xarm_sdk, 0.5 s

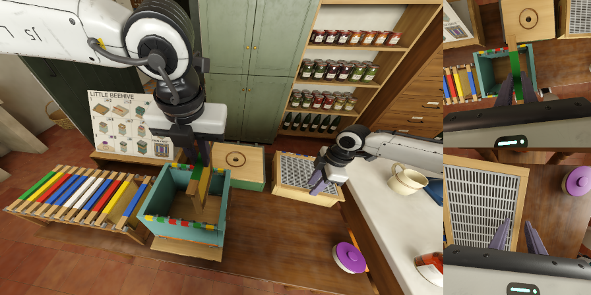R 463 -360 133, 1 0 -100, -97 26 -1, 38. L 396 53 373, 21 -3 -98, -14 -99 0, 19. Base. Camera 152 0 653, 72 0 -69, 0 -100 0
right.set_servo_cartesian([462.9, -360.1, 133.1, -179.6, -0.1, -105.0])
right.set_gripper_position(252)
left.set_servo_cartesian([395.7, 52.9, 372.7, 179.9, -12.2, -8.3])
left.set_gripper_position(126)
base.move(0.0, 0.0, 0.0)

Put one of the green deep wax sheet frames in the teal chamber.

right.set_servo_cartesian([463.1, -359.9, 133.3, -179.6, -0.1, -105.0])
left.set_servo_cartesian([395.5, 54.5, 290.6, 179.8, -11.7, -8.3])
left.set_gripper_position(1)
